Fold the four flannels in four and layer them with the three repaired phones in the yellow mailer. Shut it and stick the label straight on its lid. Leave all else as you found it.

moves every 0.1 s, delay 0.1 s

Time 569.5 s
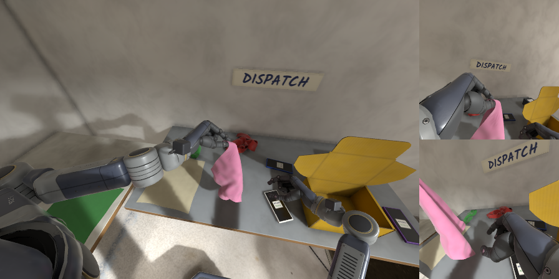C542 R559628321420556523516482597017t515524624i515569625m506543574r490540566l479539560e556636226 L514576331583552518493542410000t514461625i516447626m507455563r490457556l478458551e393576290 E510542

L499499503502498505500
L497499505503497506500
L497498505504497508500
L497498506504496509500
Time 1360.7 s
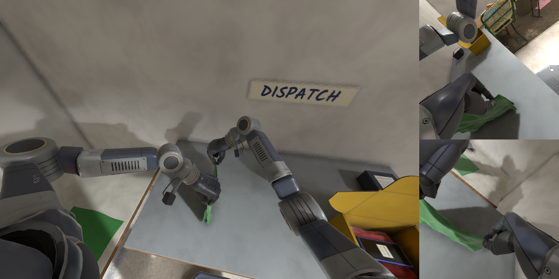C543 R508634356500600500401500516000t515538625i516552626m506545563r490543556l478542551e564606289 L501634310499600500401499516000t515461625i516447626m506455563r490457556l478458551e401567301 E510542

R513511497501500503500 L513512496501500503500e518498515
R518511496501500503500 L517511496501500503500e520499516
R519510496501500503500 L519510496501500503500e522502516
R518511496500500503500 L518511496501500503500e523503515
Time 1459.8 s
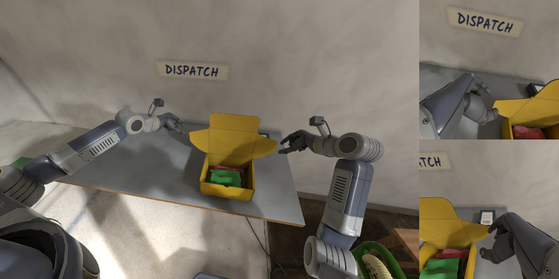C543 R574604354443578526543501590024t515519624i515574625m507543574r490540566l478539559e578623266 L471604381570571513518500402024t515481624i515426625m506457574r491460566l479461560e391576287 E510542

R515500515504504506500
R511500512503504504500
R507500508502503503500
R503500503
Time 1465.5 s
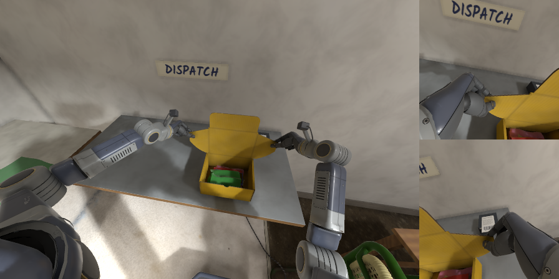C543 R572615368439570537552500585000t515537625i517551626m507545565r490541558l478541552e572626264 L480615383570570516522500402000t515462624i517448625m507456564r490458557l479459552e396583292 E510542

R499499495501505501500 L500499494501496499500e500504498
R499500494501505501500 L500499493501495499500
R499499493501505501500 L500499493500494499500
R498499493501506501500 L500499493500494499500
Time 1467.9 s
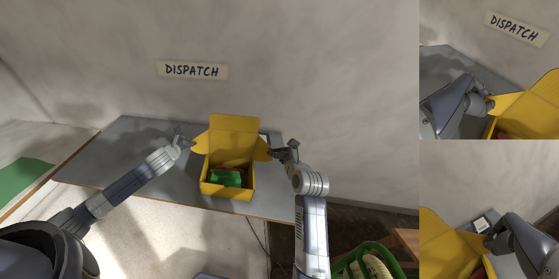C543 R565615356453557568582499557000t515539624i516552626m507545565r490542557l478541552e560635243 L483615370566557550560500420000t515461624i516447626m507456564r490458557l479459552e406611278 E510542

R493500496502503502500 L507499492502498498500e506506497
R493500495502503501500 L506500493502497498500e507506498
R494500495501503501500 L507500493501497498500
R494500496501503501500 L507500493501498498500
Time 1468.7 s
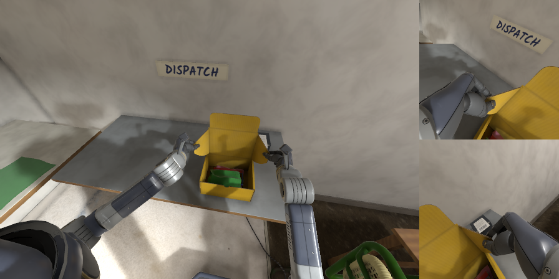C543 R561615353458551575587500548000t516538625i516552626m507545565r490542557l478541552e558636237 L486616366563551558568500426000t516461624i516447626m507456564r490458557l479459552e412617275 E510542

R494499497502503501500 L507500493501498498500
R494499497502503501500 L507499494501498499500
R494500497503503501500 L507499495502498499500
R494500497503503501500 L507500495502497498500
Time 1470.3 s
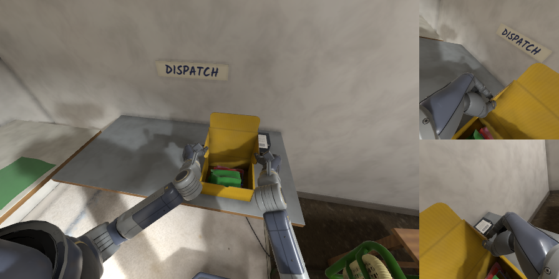C542 R551615352468541585594500535000t517538624i516553626m507545565r490542557l478541552e557636234 L495616362558541570577500437000t518463624i516447626m507456564r490458557l479459552e424625274 E510542

R494500500501500501500 L505500498
R495500500t498508498i502490497 L505500498501500499500
R496500500501500500500 L504499498t497493499
R496500500
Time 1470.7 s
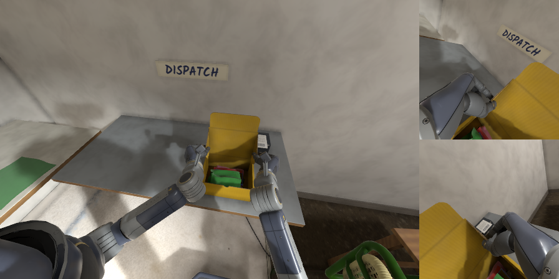C542 R550615353470540587594500533000t517537625i516554626m507545565r490542557l478541552e557636234 L497616362557540572579500438000t518463624i517446626m507456564r490458557l479459552e426626275 E510542

R496501500 L504500498
hold
hold
R497500500t497508497
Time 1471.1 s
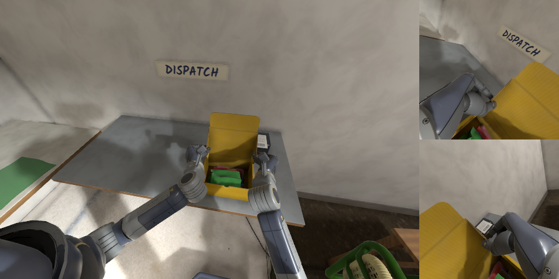C542 R550616353470539587595500533000t517537625i516554626m507545565r490542557l478541552e557636234 L497616362557540572579500438000t517463625i517445626m507456564r490458557l479459552e426626275 E510542

hold
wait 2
R497501498 L502501498
R497502497501499501500 L502501497501501499500
R496503495t496508497i502489496 L502503495
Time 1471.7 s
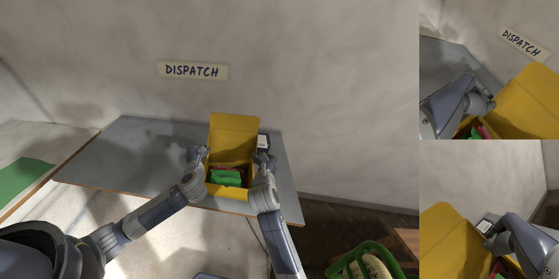C542 R549616352470539587595500532000t517537625i516554626m507545565r490542557l478541552e557636234 L497616361557539572579500438000t517464625i517445626m507456564r490458557l479459552e426626274 E510542

R496504494 L502504494t497493497i502512496
R496505493501498500500 L501505493
R496506493 L501505492501501500500
R496507492501498501500 L501506492501501499500e497502492
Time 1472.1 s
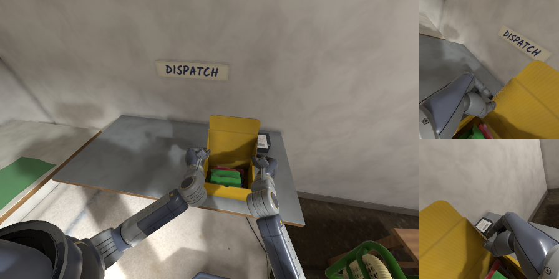C542 R549618350470538588595500532000t515537624i517555626m507545565r490542557l478541552e557636230 L497618359557538573579500439000t516464624i517445626m507456564r490458557l479459552e426628270 E510542

R496507492 L501506492501501499500e496501493
R497507493501499500500 L501507492
R497507493 L501507493
R497508493 L501507493500502499500
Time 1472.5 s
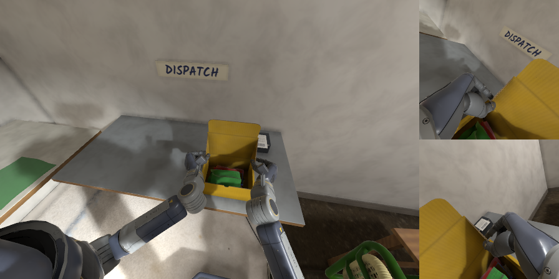C542 R548620347470536588595499532000t514536624i517555626m507545565r490542557l478541552e557636226 L497620357557537574579500439000t514465624i517446626m507456564r490458557l479459552e425628268 E510542

R497508494501498501500 L501507493
R497509494 L501508493501501499500t501492498
R497509494t501508498 L501509493
R498510493500499500500 L501509493
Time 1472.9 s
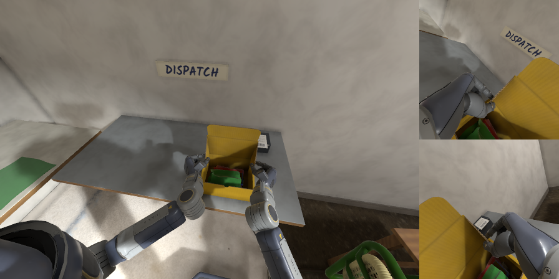C542 R548623345469535589594500533000t513536624i517555626m507545565r490542557l478541552e558636222 L496623354557534574579500439000t513465624i517446626m507456564r490458557l479459552e424629264 E510542

R498510494 L500509494t503491498
R498510494500499501500 L500509494500501499500
R498510495500499501500 L500510495
R499510495t503509498 L500509495
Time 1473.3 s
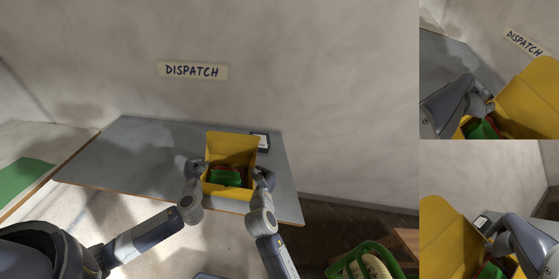C542 R547626343469533589594500533000t513536624i517555626m507545565r490542557l478541552e558635217 L496626352558533575579500439000t513465625i517446626m507456564r490458557l479459552e421628262 E510542

R499509496500499501500 L500508496500502500500
R500507497 L500507497
R500506497500499500500 L500506498t504491498i500511497
hold
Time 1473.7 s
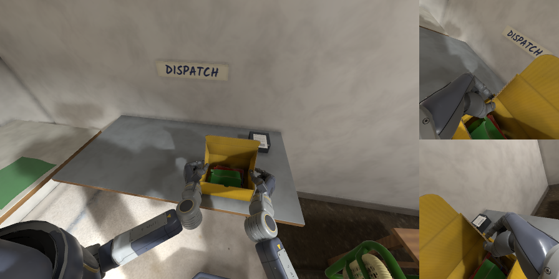C542 R547628341469532589594500533000t514536625i517555626m507545565r490542557l478541552e558635215 L495629351558532575579500438000t513465625i517446626m507456564r490458557l479459552e420627262 E510542

L501502499
R499502500
hold
Rt503511497i501486495 L501502499t504489497i502512496
R500504499498498500500t503514496i502483494m500500499 L501504499498502501500t505486495i503515494l500499499
R500506498497497499500r500501499l500501499 L500505498497503502500t505485495i503516494m500500499r500499499
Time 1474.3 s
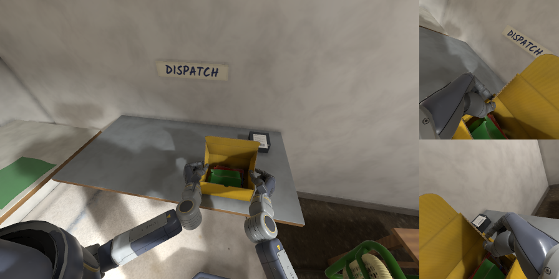C542 R547629341469532590594500533000t514536625i517555626m507545565r490542557l478541552e558635215 L495629351558532574579500438000t514465625i516446626m507456564r490458557l479459552e419627262 E510542

R500506498496496499500t503515495 L500506498497504502500
R500507498496496499500i501482493m500500499 L500506498497504502500t503488497
R499507498496496499500 L500507498496504502500
R499507499496496499500 L501507498496504502500
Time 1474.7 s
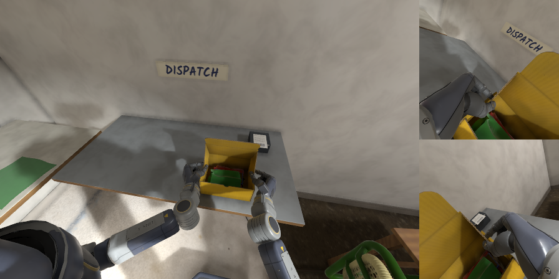C542 R548631340466536587593499537000t515537624i516555626m507545563r490543556l478542551e558635213 L495631350560536571576500435000t515464624i517445627m507456563r490457557l478458551e416625263 E510542

R499505499 L501505499
hold
Lt504486495m500499499r500500499
hold
Rt502511497i502487495
Rt501504499i501495499
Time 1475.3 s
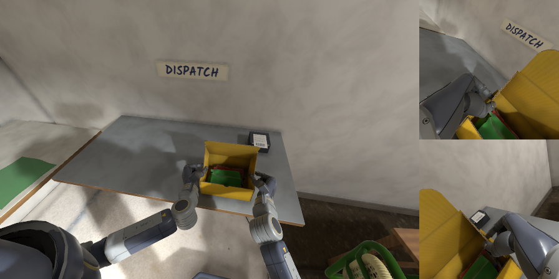C542 R548632340465538585592499539000t514537624i516555626m507545563r490543556l478542551e558635213 L494632349561538569575500434000t515464624i517445627m507455563r490457556l478458551e415624263 E510542

Rt500499500i500501500
Rt500498500i500502500
Rt500497500i500503500
Rt500497500i499505500
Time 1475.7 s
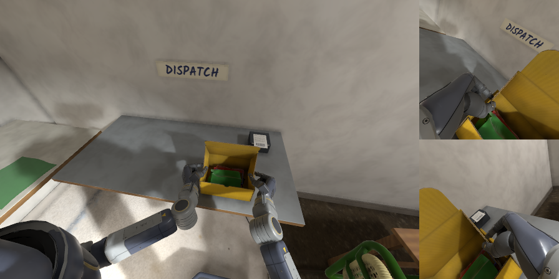C542 R547632340464539585592499539002t515533625i516555627m507545563r490543556l478542551e558635213 L494632349561538569575500434000t515463624i517445626m507455563r490457556l478458551e415624263 E510542

Rt500489499i498517498m500499505r500499502l501498502
Rt500479498i498528495m500500506r500498506l500499503
Rt501477499i500537492r500498506l501498506
Rt500486500i500525496m500500502r500499503l500499504
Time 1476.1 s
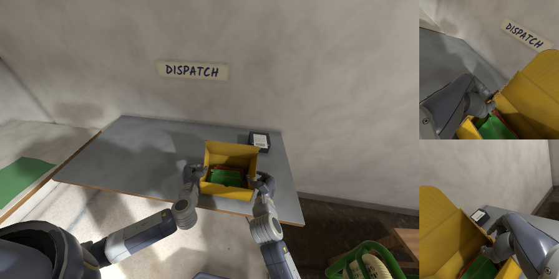C542 R547633340463539584592500540033t515515624i514581623m507545568r490541561l478540554e558635213 L495632349561538569575500433000t516463624i517446626m507455563r490457556l478458551e415624263 E510542

Rt500495501i500506502m500499505r500500502
Ri500493504r500500502l500500502
Rt500501500m500499504
R501500499i500495501r500500502
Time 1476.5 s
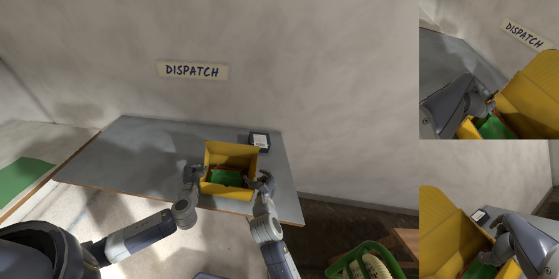C542 R547633340463539584592500540041t515510625i515587625m507544573r490541563l478540557e558635213 L495632349561538569575500433000t516463624i517446626m507455563r490457556l478458551e415624263 E510542

R501500498r500500502l501500501 Lt503488497
R501498495500499500500
R500495491499499500500m500500501l500500501
R500493486498499500500
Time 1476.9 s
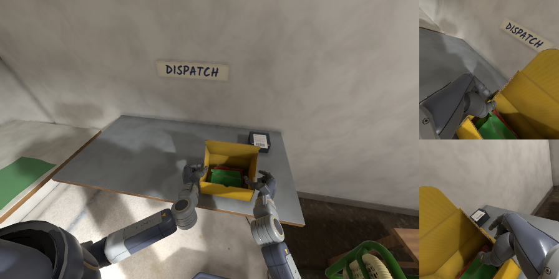C542 R548632339463539584591500540038t515510624i515584625m507543574r490541565l479539559e558634212 L495632349562538569575500433000t517463624i517446626m507455563r490457556l478458551e415624263 E510542

R500492482498499499500
R501489480498499499500
R501488481498498499500
R504487488497497498500
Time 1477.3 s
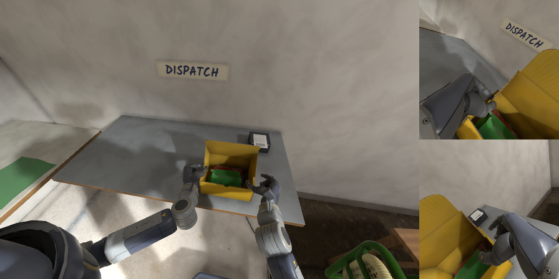C542 R547628331462543582591500542038t515510624i515584625m507543574r490541566l478540559e559633206 L495632349561538569575500433000t517464625i517446626m507455563r490457556l478458551e415624263 E510542

R507486494495495497500
R510484498494494496500
R512483499493493495500
R514484498492492494500
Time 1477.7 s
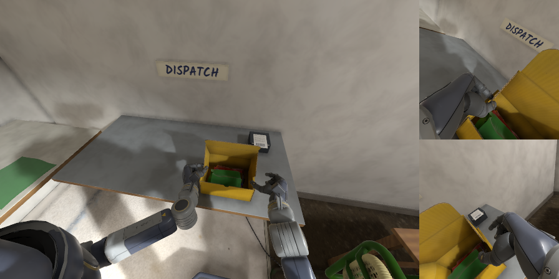C542 R551622329458551575587499549038t515510624i515584625m507543574r490541566l478540559e559633207 L495632349561538569575500433000t517464625i517446626m507455563r490457556l478458551e415624263 E510542

R515484498492492494500
R515484498492492494500
R515484498492491494500
R513484498492491494500
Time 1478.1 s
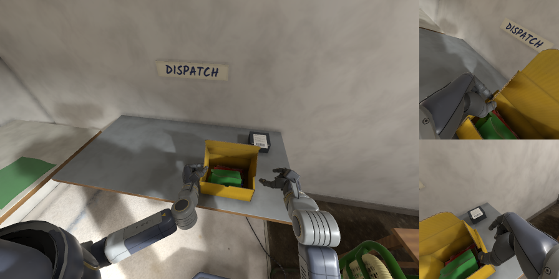C542 R558615327455565561579498561038t515510624i515584625m507543574r490541566l478540559e556636222 L495632349561538569575500433000t517464625i517446626m507455563r490457556l478458551e415624263 E510542

R512485499492492494500
R509485499492492494500
R506486499492492494500
R503486501496492493500
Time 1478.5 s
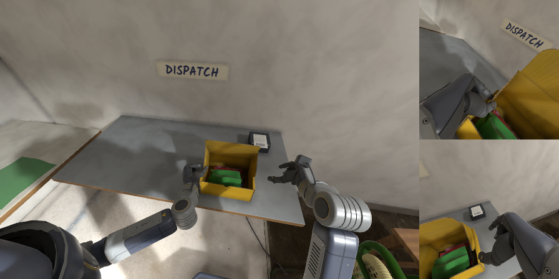C542 R561609327454574549572499569038t515510624i515584625m507543574r490541566l478540559e556636236 L495632349561538569575500433000t517464625i517446626m507455563r490457556l478458551e415624263 E510542

R501486503500493491500
R501487505502493490500
R501486508502493490500
R501486511502493491500
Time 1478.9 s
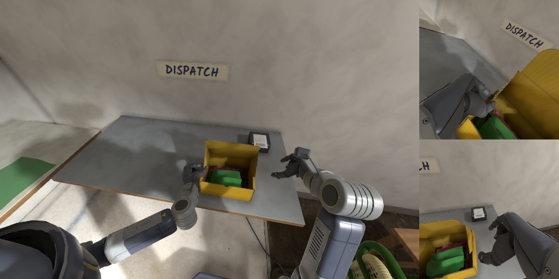C542 R562604329460580544563490577038t515510624i515584625m507543574r490541566l478540559e557634248 L495632349561538569575500433000t517464625i517446626m507455563r490457556l478458551e415624263 E510542

R501486513503493491500
R501486514503492490500
R501486515503492490500
R501487517503493490500
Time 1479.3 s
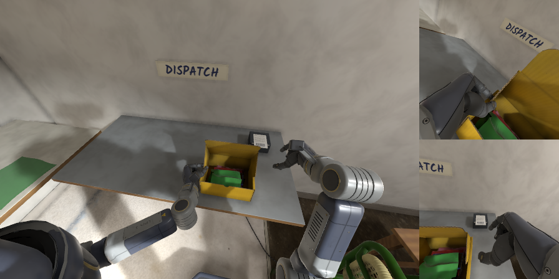C542 R562597336468585542550477584038t515510624i515584625m507543574r490541566l478540559e559630259 L495632349561538569575500433000t517464625i517446626m507455563r490457556l478458551e415624263 E510542

R501488517503493490500 Lt502487496i502517493
R501489517503493490500
R501491516503493491500
R500493515503493491500
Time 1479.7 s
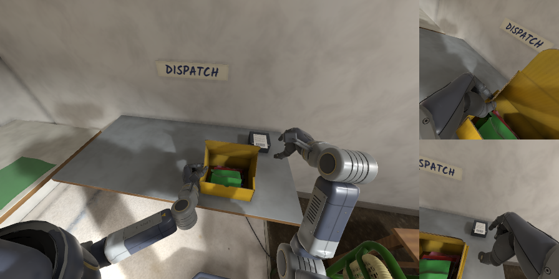C542 R563592344476587543536467587038t515510624i515584625m507543574r490541566l478540559e561627266 L495632349561538569575500434000t517464625i518446626m507455563r490457556l478458551e415624263 E510542

R499494514503493490500
R498496513503494491500
R496498512501495492500
R490499511499497493500
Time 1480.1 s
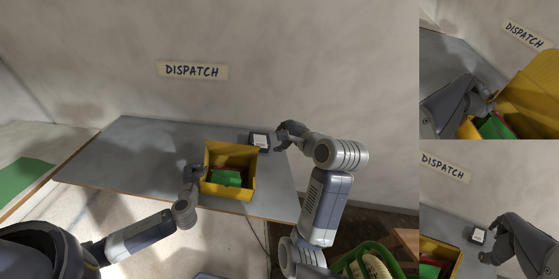C542 R562591349483588544524461589038t515510624i515584625m507543574r490541566l478540559e562625268 L494632349561538569575500434000t517464625i518446626m507455563r490457556l478458551e415624263 E510542

R482499512499499494500
R475499512499500495500
R472500512498500496500
R472500511498500496500
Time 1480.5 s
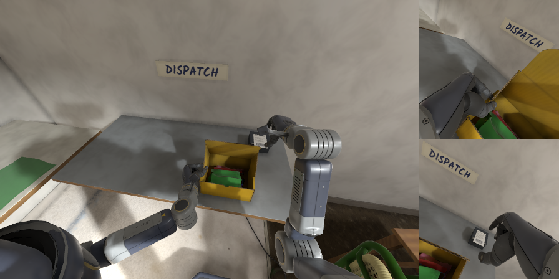C542 R552591356491591541518461590038t515510624i515584625m507543574r490541566l478540559e559622273 L495632349561538569575500434000t517464625i518446626m507455563r490457556l478458551e415624263 E510542

R473500510498500496500
R475499509499500496500
R479499507499500497500
R484499505499500498500
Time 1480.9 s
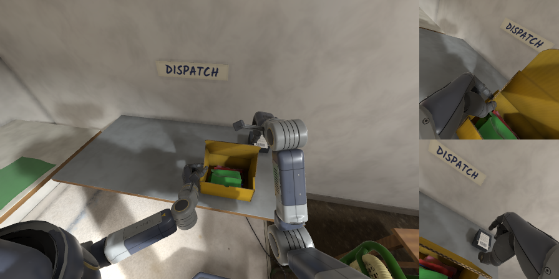C542 R542591359496592539516462591038t515510624i515584625m507543574r490541566l478540559e556620276 L495632349561538569575500434000t517464625i518446626m507455563r490457556l478458551e415624263 E510542

R489500503
R495500501
hold
R501499499
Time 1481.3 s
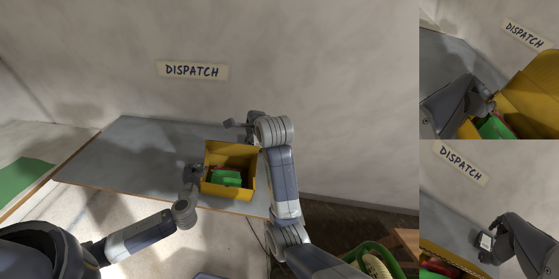C542 R538591361497592538516463592038t515510624i515584625m507543574r490541566l478540559e554618278 L495632349561538569575500434000t517464625i518446626m507455563r490457556l478458551e415624263 E510542

hold
hold
hold
R502500499
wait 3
R501500498
R501500496
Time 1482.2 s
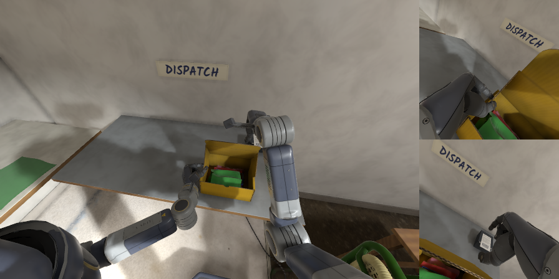C542 R538591361497592538516463591038t515510624i515584625m507543574r490541566l478540559e554618278 L495632349561538569575500434000t517464625i518446626m507455563r490457556l478458551e415624263 E510542

R501499495
R500500494
R499501493499500500500
R500501493
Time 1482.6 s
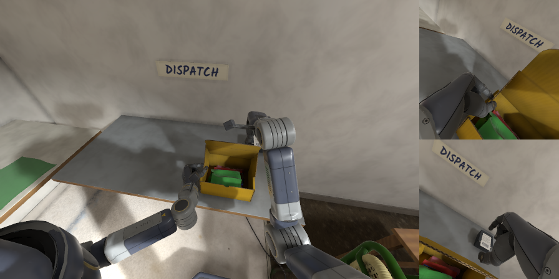C542 R538591359497592538516463592038t515510624i515584625m507543574r490541566l478540559e554619277 L495632349561538569575500434000t517464625i518446626m507455563r490457556l478458551e415624263 E510542

R500501492
R500502491499500500500 Lt501488496
R499502490
R499503490501499500500
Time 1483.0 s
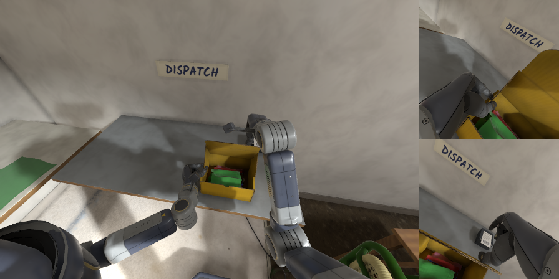C542 R537592356497593537516464592038t515511624i515584625m507543574r490541566l478540559e554620276 L495632349561539569575500434000t517464624i518446626m507455563r490457556l478458551e415624263 E510542

R499504490
R499505489501500500500
R498506489
R498507490501500500500t501498500
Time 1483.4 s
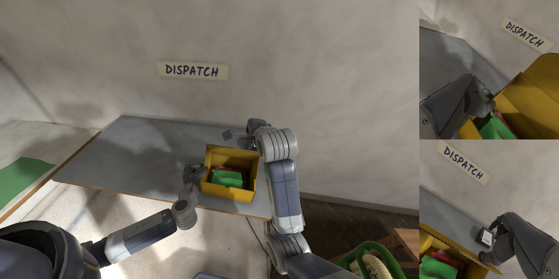C543 R536594352497592538515463592037t514512624i515584625m507543574r490541566l478540559e554622273 L495633349562539569574500433000t516463624i518446626m507455563r490457556l478458551e415624262 E510542

R499507492502500499500
R500507493t501497500 Lt502492498i501512495
R499508494500500500500
R499509494t500494500
